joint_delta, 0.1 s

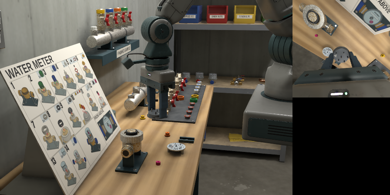R joints -46 28 -2 113 1 40 -9, 392 321 98, 0 -1 -100, 79 -61 0, 50. Torso joints 509. Camera 54 1193 401, 38 -89 -27, -92 -39 -1

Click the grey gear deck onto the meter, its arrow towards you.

R525523556447466530359483
